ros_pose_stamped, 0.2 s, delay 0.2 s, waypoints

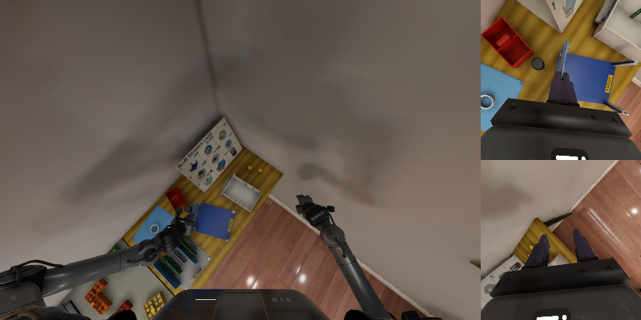R 316 -311 999, 36 -9 -93, -91 -26 -33, 48. L 246 257 957, 44 -11 -89, -24 -97 0, 2. Base. Head 0 69. Camera 216 0 1846, 36 0 -93, 0 -100 0
right_pose: {position: {x: 0.3159, y: -0.3109, z: 0.9985}, orientation: {x: -0.775, y: 0.603, z: -0.173, w: 0.078}}
right_gripper: {position: 0.0478}
left_pose: {position: {x: 0.2458, y: 0.2569, z: 0.9566}, orientation: {x: 0.966, y: -0.117, z: 0.229, w: 0.030}}
left_gripper: {position: 0.0025}
base: {forward: 0.0000, left: 0.0000, turn_left: 0.000}
head: {pan: 0.000, tilt: 1.198}

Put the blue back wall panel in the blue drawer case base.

right_pose: {position: {x: 0.3158, y: -0.3111, z: 0.9986}, orientation: {x: -0.779, y: 0.598, z: -0.174, w: 0.079}}
left_pose: {position: {x: 0.2487, y: 0.2561, z: 0.9061}, orientation: {x: 0.963, y: -0.113, z: 0.241, w: 0.031}}
left_gripper: {position: 0.0003}
base: {forward: -0.0002, left: 0.0001, turn_left: 0.000}
head: {pan: -0.008, tilt: 1.199}
